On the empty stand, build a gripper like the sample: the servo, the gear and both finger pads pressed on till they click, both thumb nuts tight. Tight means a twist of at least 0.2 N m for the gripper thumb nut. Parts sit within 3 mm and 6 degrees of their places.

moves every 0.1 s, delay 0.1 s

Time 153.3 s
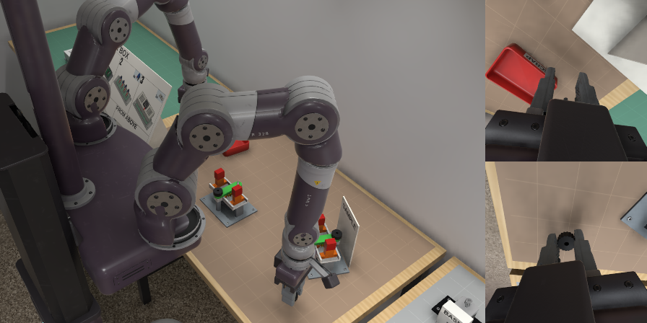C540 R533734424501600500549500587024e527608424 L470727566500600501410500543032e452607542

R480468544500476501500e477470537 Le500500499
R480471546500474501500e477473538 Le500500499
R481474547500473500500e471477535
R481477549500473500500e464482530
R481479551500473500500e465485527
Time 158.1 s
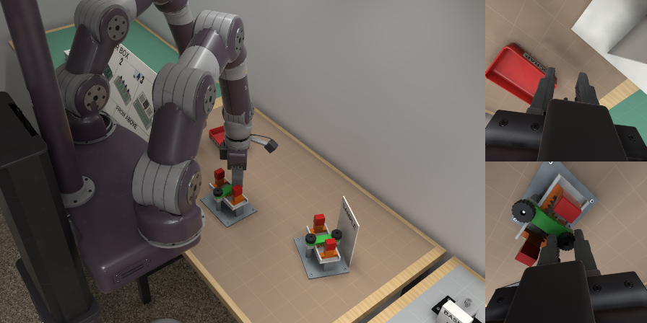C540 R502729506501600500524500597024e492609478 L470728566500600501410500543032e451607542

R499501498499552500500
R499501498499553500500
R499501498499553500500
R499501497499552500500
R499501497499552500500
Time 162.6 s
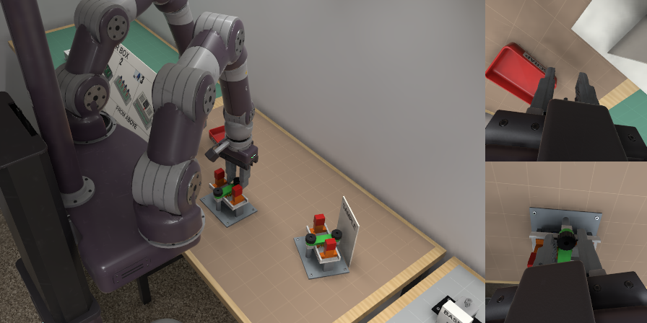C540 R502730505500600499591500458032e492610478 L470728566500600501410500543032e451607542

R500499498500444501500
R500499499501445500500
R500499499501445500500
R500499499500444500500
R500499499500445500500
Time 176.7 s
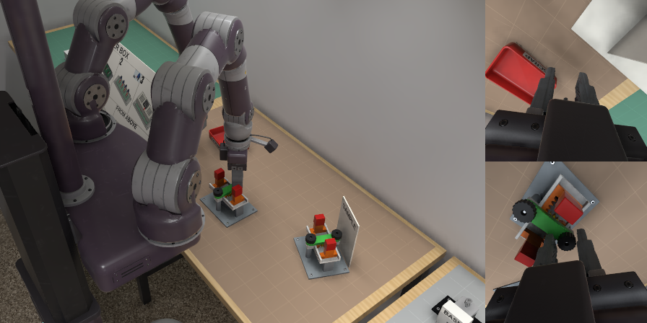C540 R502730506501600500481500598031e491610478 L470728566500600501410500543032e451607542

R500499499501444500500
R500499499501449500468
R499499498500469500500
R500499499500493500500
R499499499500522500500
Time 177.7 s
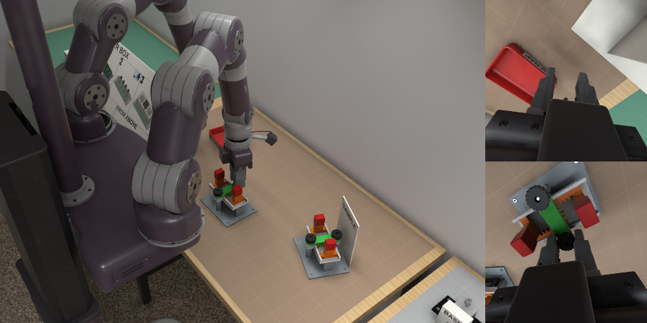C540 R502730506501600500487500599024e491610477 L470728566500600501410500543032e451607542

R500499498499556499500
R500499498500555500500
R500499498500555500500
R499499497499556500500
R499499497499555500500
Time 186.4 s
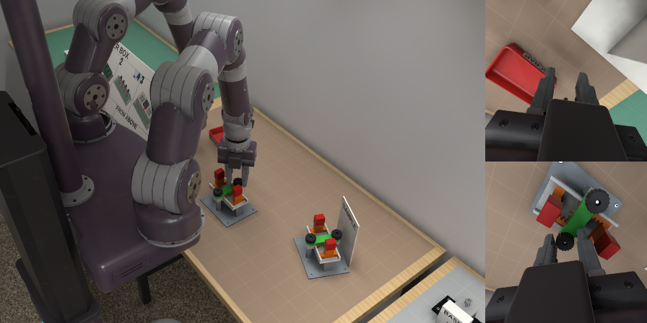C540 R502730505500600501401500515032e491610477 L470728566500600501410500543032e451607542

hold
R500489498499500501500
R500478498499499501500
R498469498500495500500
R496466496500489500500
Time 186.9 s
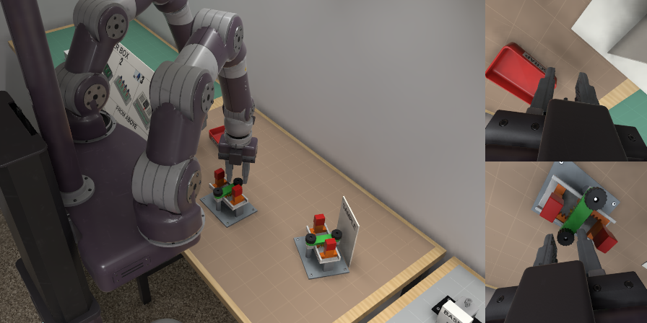C540 R502724505500600500401500513032e490604473 L470728566500600501410500543032e451607542

R492473493500475500500
R488483490499461500500
R485492488499455500500
R485497488500454501500
R485500488500454501500
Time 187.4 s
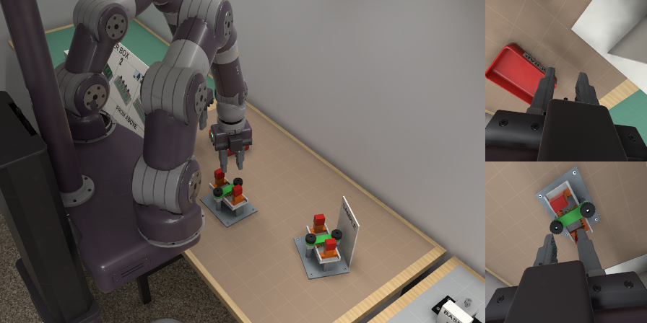C540 R496714501500600500411500454032e485596468 L470728566500600501410500543032e451607542

R485503488500455500500
R486511488500458500500
R489519489500463501500
R493526493500478501500
R498529497
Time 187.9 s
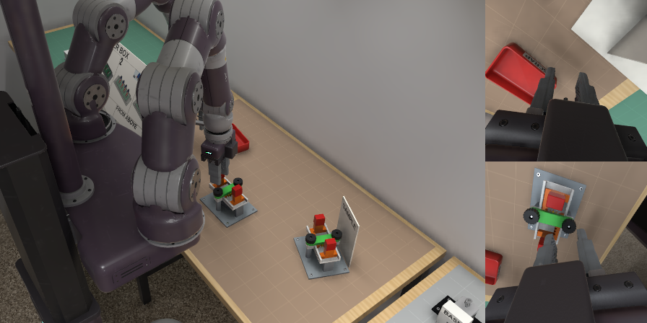C540 R490720496500600500467500406032e483600471 L470728566500600501410500543032e451607542

R500524498
R500515499
R499507498
hold
hold
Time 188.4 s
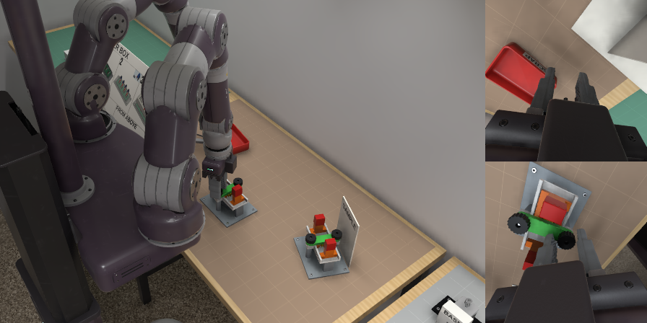C540 R489730495500600500469500405032e484606475 L470728566500600501410500543032e451607542

R500499499
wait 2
R500499499
R501499500
hold
R500500499
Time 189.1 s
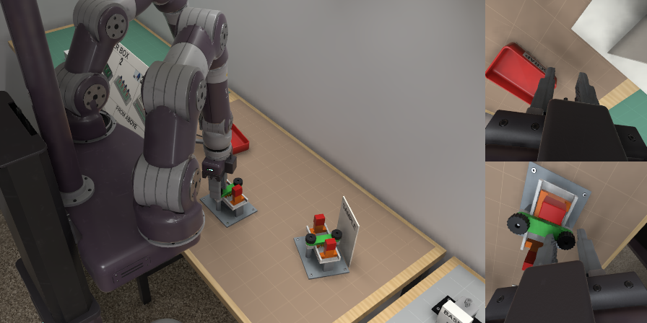C540 R490730496500600500469500405032e484606475 L470728566500600501410500543032e451607542

hold
hold
R500499498500500500468
hold
R500499499
hold
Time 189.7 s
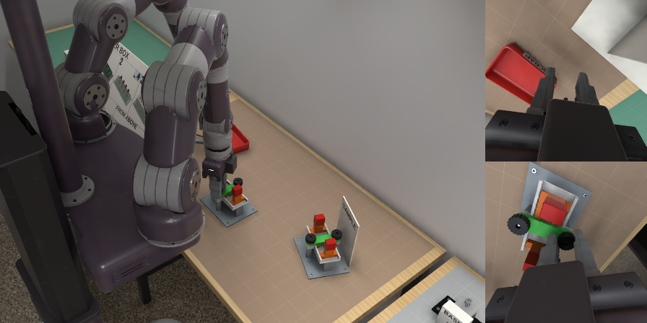C540 R490730496500600500469500405025e484606475 L470728566500600501410500543032e451607542

R500499499500512500500
R500499499500534499500
R500499499500550499500
R499499500500555500500
R500499500500556500500
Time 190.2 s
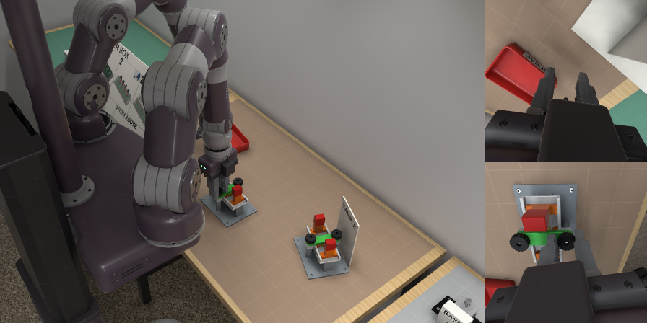C540 R490730495500600499419499441026e484606475 L470728566500600501410500543032e451607542

R500499500500557499500
R501499500501544499500
R501499500501522499500
hold
R501499500500502500500
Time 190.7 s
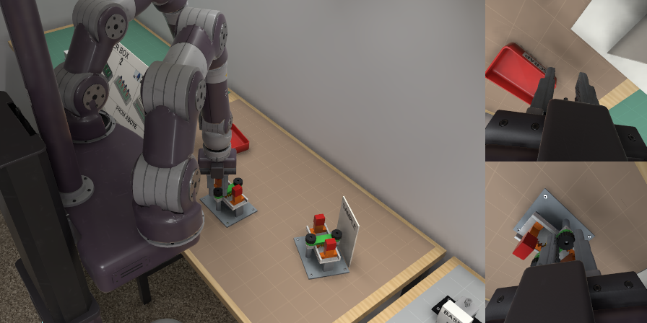C540 R489730495500600500400500497024e484606475 L470728566500600501410500543032e451607542

hold
hold
hold
R501499500501501500514
R501499500501500500508
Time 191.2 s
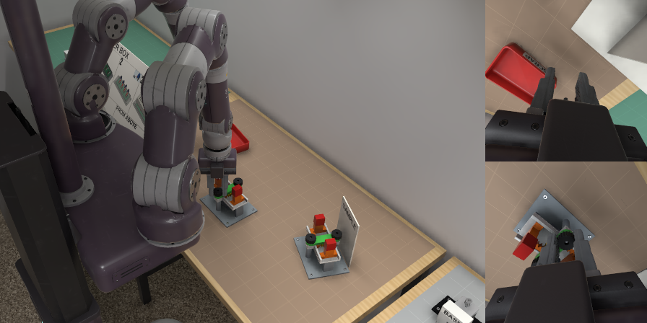C540 R489730496500600500400500498030e484606475 L470728566500600501410500543032e451607542

hold
hold
hold
hold
hold
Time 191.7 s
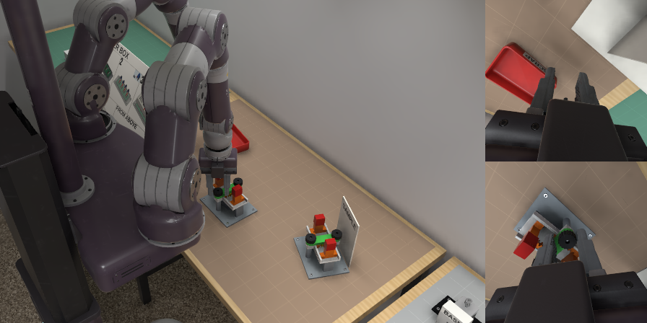C540 R490730496500600500400500498032e484606475 L470728566500600501410500543032e451607542

R500490498500500499500
R500480498
R501469498500497500500
R502462494500492500528
R507463487500480500500
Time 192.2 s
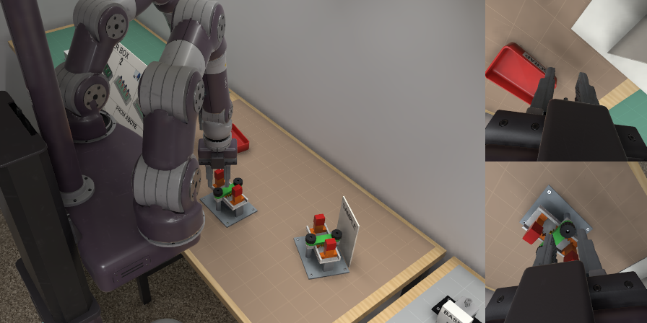C540 R490717495501600500400501493044e483597467 L470728566500600501410500543032e451607542

R511467480500469500500
R513473476499463500500
R513477476499463500500
R511482479499467500500
R509487483499473500500
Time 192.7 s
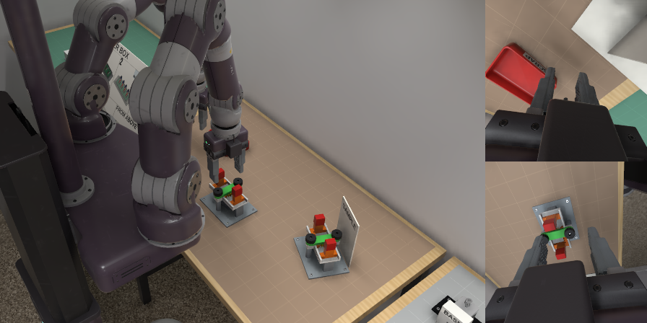C540 R497704484501600501423501436060e484585453 L470728566500600501410500543032e451607542

R506491488499481500500
R504495492500489500500
R502497496500495500500
hold
hold
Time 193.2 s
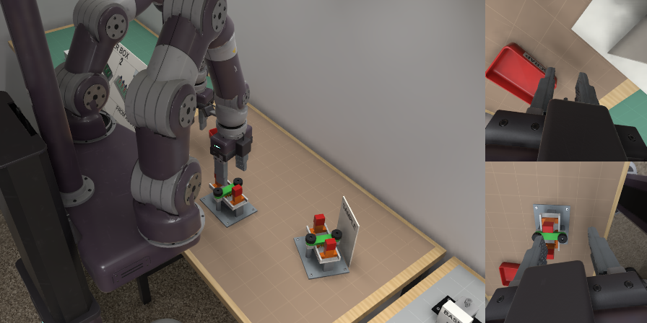C540 R499701481500600501437501422060e484584449 L470728566500600501410500543032e451607542

hold
hold
hold
hold
hold
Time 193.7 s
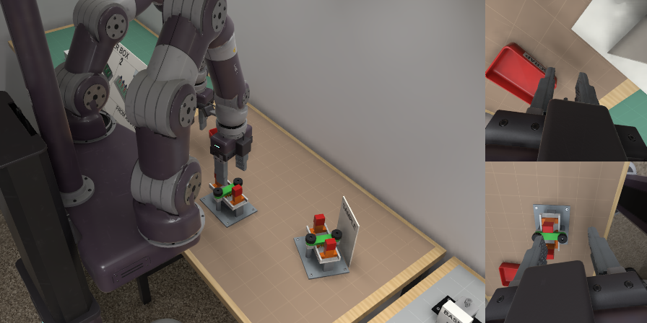C540 R499701481500600500437501422060e484584449 L470728566500600501410500543032e451607542

hold
hold
hold
hold
hold
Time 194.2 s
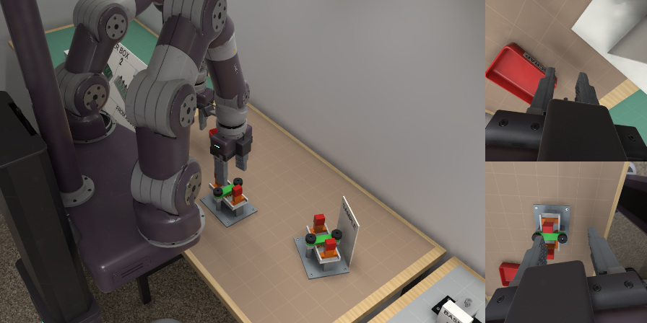C540 R499701481500600500437501422060e484584449 L470728566500600501410500543032e451607542

done
